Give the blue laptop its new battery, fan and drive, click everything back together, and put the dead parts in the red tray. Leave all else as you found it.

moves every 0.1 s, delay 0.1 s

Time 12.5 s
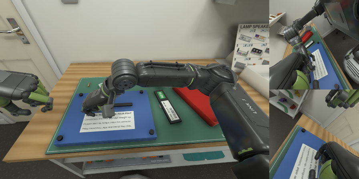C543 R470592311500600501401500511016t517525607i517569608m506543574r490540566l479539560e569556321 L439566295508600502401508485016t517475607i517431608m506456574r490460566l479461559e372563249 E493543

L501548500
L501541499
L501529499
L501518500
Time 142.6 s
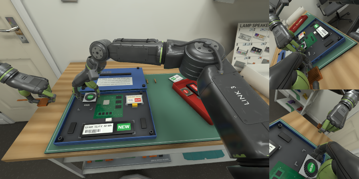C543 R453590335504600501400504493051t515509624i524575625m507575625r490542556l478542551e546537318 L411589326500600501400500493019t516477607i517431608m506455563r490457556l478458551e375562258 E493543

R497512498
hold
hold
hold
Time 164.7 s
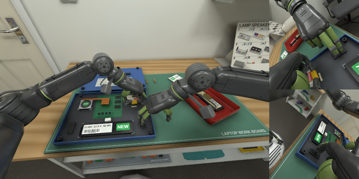C543 R524597310502600502400502494087t515495624i523598625m506597625r490541566l478539559e619550292 L503596333500600501400500493010t519471607i518437609m506455563r490458556l478458551e415568301 E493543

hold
Rm499509500 L499500501
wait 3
R499502499 L498496499t500481489i504520487l500500499
R499497499m499509501 L498492499t499484491i503517490r500499499
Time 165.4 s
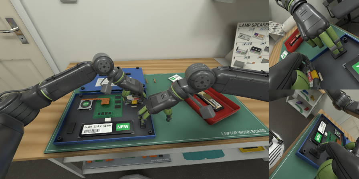C543 R524597310502600502400502494088t515495624i523598625m506598625r490541566l478539559e619550292 L503597333500600501400500493010t519471607i518437609m506455563r490458556l478458551e415568301 E493543

R498493499 L498490499t500486492i503515491
R498490499m500501500 L499490499t500488493i503514492
R499492499m501494500 Lt500489494i502513493
R500496499m501493500 L500497498t500490495i501512494
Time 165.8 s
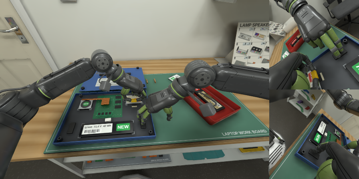C543 R524595309505600501400505493092t515495624i523598625m505606626r490541566l478539559e618549292 L503593333500600501400500493010t518471607i519437609m506455563r490457555l478458550e415566300 E493543

Rm501494500 Lt500491495
Li502511494
hold
Lt500492496
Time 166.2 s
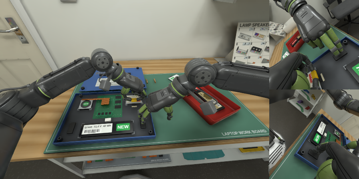C543 R524594309505600501400505493088t515496624i523598625m507599626r490541566l478539559e618549292 L503593333500600501400500493010t518471607i518437609m506455563r490457555l478458550e415566301 E493543

hold
L500498499i502510495
hold
hold
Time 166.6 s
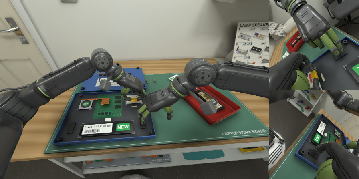C543 R524594309505600501400505493088t515496624i523598625m507598626r490541566l478539559e618549292 L503593333500600501400500493010t518471607i518437608m506455563r490457555l478458550e415566301 E493543

hold
L496493498
R499499500 L491488497e494493498
R495496504 L480489495e483494492
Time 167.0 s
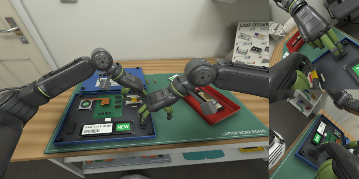C543 R524594309505600501400505493088t515496624i523598625m507598626r490541566l478539559e618549292 L503591332500600501400500493010t518471607i518437609m506455563r490457555l478458550e415565301 E493543

R491493511 L469494493e474498486
R483494522500500501500 L459497492
R476497531 L453499491
R472499538500500502500e470498526 L451500490
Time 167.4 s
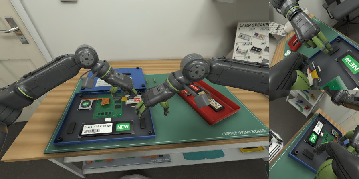C543 R520593315504600501400504493088t515496624i523598625m507598626r490541566l478539559e614548297 L490588330500600501400500493010t518471607i518437609m506455563r490457555l478458550e404564295 E493543

R470500541500499502500e469498525 L451500489
R472500538500500502500 L452499489
R476499533500500502500 L452499490
R483499524501500502500 L452499490500499500500
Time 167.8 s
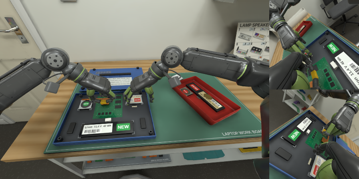C543 R508593332502600499400502493088t515496624i523598625m507598626r490541566l478539559e601548308 L469589326501600501400501493010t518471607i518437609m506455563r490457555l478458550e390565282 E493543

R489499515 L453499490e477496468
R495499507 L459499491
L466499493
L476499495
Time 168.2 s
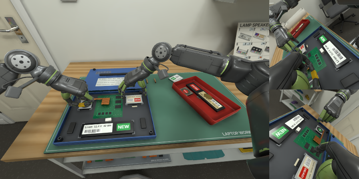C543 R503593340501600500400501493088t515496624i523598625m507598626r490541566l478539559e594549312 L449588322501600501400501492010t518471607i518437609m506455563r490457555l478458550e380564268 E493543

L485499496
L493499498
hold
hold
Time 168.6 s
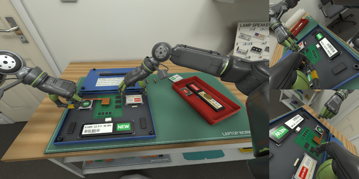C543 R503593340500600500400501493088t515496624i523598625m507598626r490541566l478539559e594549312 L441588321501600501400501492010t518471607i518437609m506455563r490457555l478458550e377564263 E493543

hold
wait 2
L502499499
hold
hold
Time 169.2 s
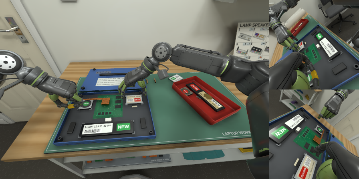C543 R503593340500600500400501493088t515496624i523598625m507598626r490541566l478539559e594549312 L441588321501600501400501492010t518471607i518437609m506455563r490457555l478458550e377564264 E493543

hold
R501506500
R502514500
R502516500 L501499500
R501513499
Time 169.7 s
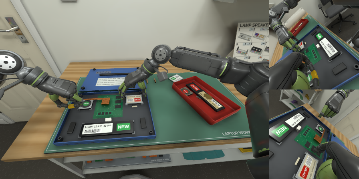C543 R503596341500600500400501493088t515496624i523598625m507598626r490541566l478539559e594550312 L441588321501600501400501492010t518471607i518437609m506455563r490457555l478458550e377564264 E493543

R500508499
hold
hold
hold
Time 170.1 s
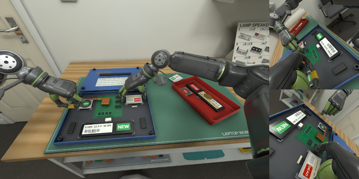C543 R503600341500600500400500493087t515496624i523598625m507597625r490541566l478539559e595552312 L441588321501600501400501492010t518471607i518437609m506455563r490457555l478458550e377564264 E493543

Rt500505500i500495500m500495500
hold
Rt500505500i500496500
Rt500504500i500496500m499495500
Rt499500500i500496500
Ri500496500m500495500
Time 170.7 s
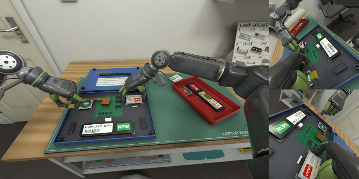C543 R503600341500600500400500493078t515500624i523591625m507595625r490541566l478539559e595552312 L441588321501600501400501492010t518471607i518437609m506455563r490457555l478458550e378564264 E493543

Ri500501500m500494500
Ri500501500
Rm500494500
hold
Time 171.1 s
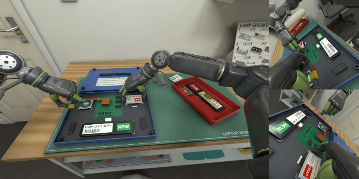C543 R503600341500600500400500493078t515499624i523591625m506592625r490541566l478539559e595552312 L441588321501600501400501492010t518471607i518437609m506455563r490457555l478458550e378564264 E493543

Rm500495501
Rm500495501
hold
Rt500503500i500499500m500499500
Rt501508501i500496500m500496500r500500499l501500499
Rt501514501i500494501m500493500r500500497l501500497
Rt500515501i500493501m500491500
Ri500493500m500491499r500500497l501500497
Rr500500497l501500498
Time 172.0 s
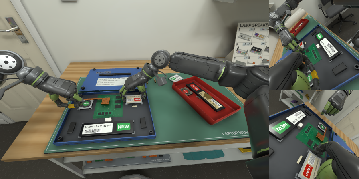C543 R503600341500600500400500493074t515502625i524590626m507591625r490541563l479539557e595552312 L441588321501600501400501492010t518471607i518437609m506455563r490457555l478458550e378564264 E493543

Rl500500498
Rt500514500r500500497l500500498
hold
Rr500501497l500501498
R502500499
R502498499
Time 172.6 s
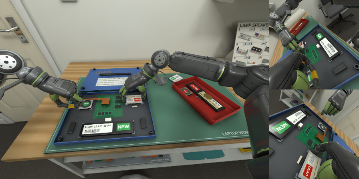C543 R503600341500600500400500493073t515502625i524590625m507590625r490541558l478540553e595552312 L441588321501600501400501492010t518471607i518437609m506455563r490457555l478458550e378564264 E493543

R501496499r500501498l500501498
R501489499e499490500
R501478499e499488500
R510474499500504500500e509487494
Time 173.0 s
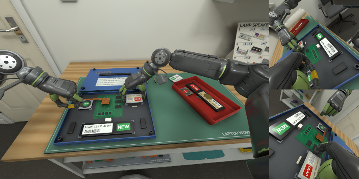C543 R503597340501600500400501493073t515502625i524590625m507590625r490542556l478541551e595551312 L441589321501600501400501492010t518471607i518437609m506455563r490457555l478458550e378564264 E493543

R527478498500511500500
R542486496500518500500
R550493496500522501500
R553498496500523501500
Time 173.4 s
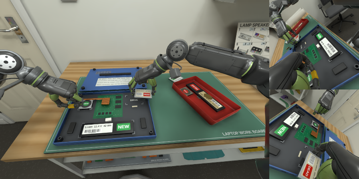C543 R516589340500600500401500513073t515502625i524590625m507590625r490542556l478541551e604546305 L441588321501600501400501492010t518471607i518437609m506455563r490457555l478458550e378564264 E493543

R554499496500523500500
R553500496500523500500e535502458
R553500497500523500500e531501456
R553499496500523500500 L500499499
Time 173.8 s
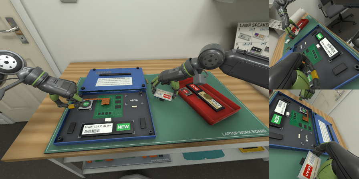C543 R540589338500600501412499547073t515502625i524590625m507590625r490542556l478541551e622548287 L441589321501600501400501492010t518471607i518437609m506455563r490457555l478458550e377564264 E493543

R553499496500524500500
R552499496500524499500
R552499496500523499500 Lt501492496i501511494
R549499497500521500500
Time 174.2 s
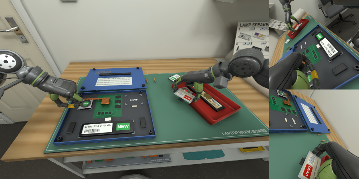C543 R563589337500600501434499575073t515502625i524590625m507590625r490542556l478541551e632551268 L441588321501600501400501492010t518471607i518437609m506455563r490457555l478458550e377564264 E493543

R544501498500519500500
R534503498500515499500
R521505498500510499500
R510505499500505500500
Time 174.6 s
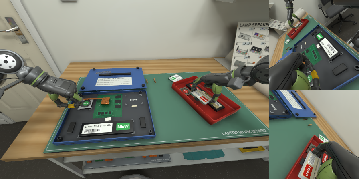C543 R581590336500600501456499590073t515502625i524590625m507590625r490542556l478541551e635555254 L441588321500600501400501492010t519471607i518437608m506455563r490457555l478458550e377564264 E493543

hold
hold
R499499500
hold
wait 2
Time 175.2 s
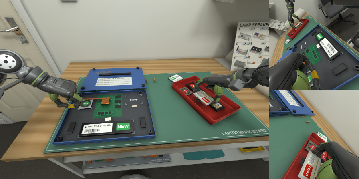C543 R582591336500600501459499591073t515502625i524590625m507590625r490542556l478541551e636555252 L441588321500600501400500492010t519471607i518437608m506455563r490457555l478458550e377564264 E493543

R499499500
hold
R499499500
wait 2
R499504498500501500500t502514501i499493501r500501500
R499510497500501501500
R500517497
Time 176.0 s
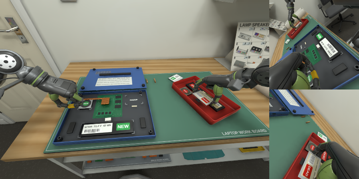C543 R582592336500600501459499591073t515502625i524590625m507590625r490542556l478541551e636555252 L441588321500600501400500492010t519471607i518437608m506455563r490457555l478458550e377564264 E493543

R500520499
R499517500
R499512500t499514500
hold
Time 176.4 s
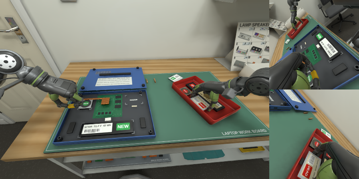C543 R582600335499600501459499591073t516501625i523590626m507590625r490543556l478541551e636556250 L441588321500600501400500492010t519471607i518437608m506455563r490457555l478458550e377564264 E493543

R500503499
hold
hold
R500499500500500500500
hold
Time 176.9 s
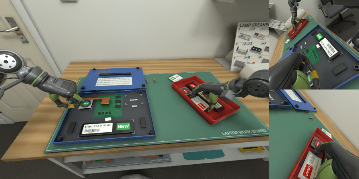C543 R582601335499600501460499591073t515501624i523589626m507589625r490543556l478541551e636556250 L441588321500600501400501492010t519471607i518437608m506455563r490457555l478458550e377564264 E493543

hold
R500500500
R500499500
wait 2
Lt499492496i502511494
Rt499510501i500496500m500495500
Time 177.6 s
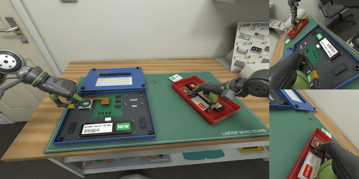C543 R582601335499600501460498591073t515501624i523589626m507589625r490543556l478541551e636556250 L441588321500600501400501492010t519471607i518437608m506455563r490457555l478458550e377564264 E493543

Rt500503500i500499500m500499500
Rt500499500i500501500m500501500
Rt500497500i500503500m500503500
Rt500497500i500504500m500504500
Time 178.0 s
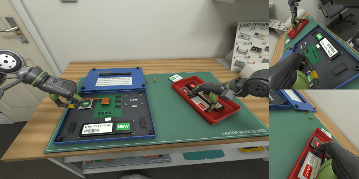C543 R582601335499600501460498591076t515499624i524591626m507591625r490543556l478541551e636556250 L441588321500600501400501492010t518471607i518437608m506455563r490457555l478458550e377564264 E493543

Ri500503500
Ri500502500m500504500r500500503l500500502
Ri500502500r500499504l500499503
Rr500498507l501498506
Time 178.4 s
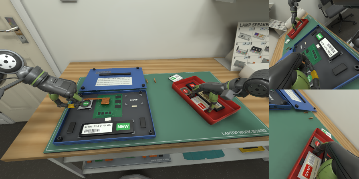C543 R582601335499600501460498591083t515497624i524594626m507595625r490542558l478541552e636556250 L441588321500600501400500492010t518471607i518437608m506455563r490457555l478458550e377564264 E493543

Rt500501500l500499503
R499498499r500500503l500500502
R500494499r500500502l500500502
R500487500500501500500r500500502
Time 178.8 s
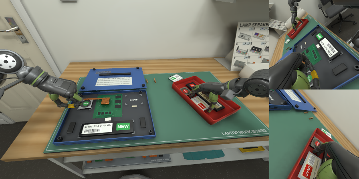C543 R582600335499600501460498591083t515498624i524596626m507596625r490541563l478540556e636556250 L441588321500600501400500492010t518471607i518437608m506455563r490457555l478458550e377564264 E493543

R499477503500503500500
R497472509499508500500i500501499r500500502l501500502
R493480522499518500500
R490492533500526500500i500501500
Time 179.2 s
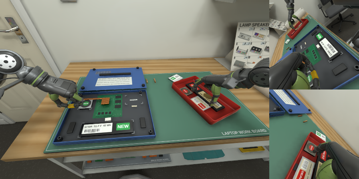C543 R581591338499600501469499595083t515498624i524596625m507596625r490541566l479539559e636555253 L441588321500600501400500492010t518471607i518437608m506455563r490457555l478458550e377564264 E493543

R489498538500529500500
R489499539500530500500
R489499538500531500500e476488551
R489499537499531500500
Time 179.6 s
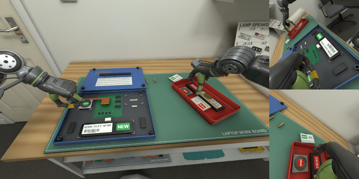C543 R577590355499600501512499599084t515498624i524597626m507596625r490541566l479540559e630551273 L441588321500600501400500492010t518471607i518437608m506455563r490457555l478458550e377564264 E493543

R489498537500530500500
R489499537500530500500
R490499537500530499500
R490500536500529499500
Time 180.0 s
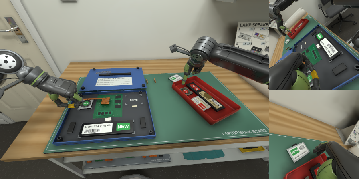C543 R572590372500600500555500583084t515498624i524597626m507596625r490541566l479540559e616547294 L441588321500600501400500492010t518471607i518437608m506455563r490457555l478458550e377564264 E493543

R491502531500526500500
R493505524500521500500
R496509515501513500500e477499514
R498510507501506500500e489500506
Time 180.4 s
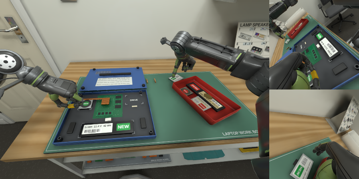C543 R569592384500600499581500558084t515498624i524597626m507596625r490541566l479540559e599546309 L441588321500600501400501492010t518471607i518437608m506455563r490457555l478458550e377564264 E493543

Re496503503
hold
R501499499
hold
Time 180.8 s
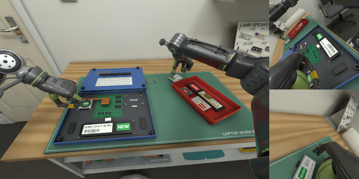C543 R568594385500600500583500556084t515498624i524597626m507596625r490541566l479540559e596547310 L441588321500600501400501492010t518471607i518437608m506455563r490457555l478458550e377564264 E493543

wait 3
R501499499
hold
hold
R500500499t500499500m500501500
R500503499499501500500t500495500i500504500m500505500
R499508500
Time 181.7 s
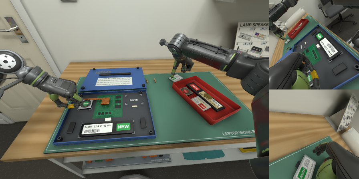C543 R569594385500600500583500556084t515498624i524597626m507596625r490541566l479540559e597547310 L441588321501600501400501492010t518471607i518437608m506455563r490457555l478458550e377564264 E493543

R499513500 Lt498492496
R500515499
R501512499
R500508499
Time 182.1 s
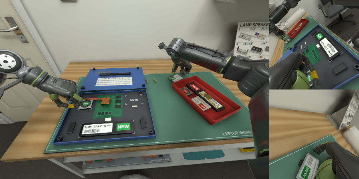C543 R568600385500600499583500555093t515493624i524601626m507601625r490541566l479540559e596549311 L441588321501600501400501492010t517471607i518437608m506455563r490457555l478458550e377564264 E493543

R500503499
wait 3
Rt500506500i500496500m500494501
hold
Ri500496500
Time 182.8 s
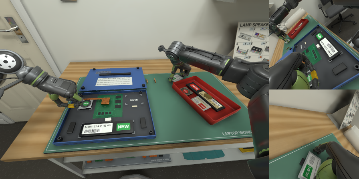C543 R568602385501600499583500555091t515494624i524599626m507601625r490541566l479540559e596551311 L441588321501600501400501492010t516471607i518437608m506455563r490457555l478458550e377564264 E493543

Rt500504500i500497500m500495500
R500500499499500501500t500505500i500496500
Rt500506500m500495500
Rt500505500i500497499m499494500
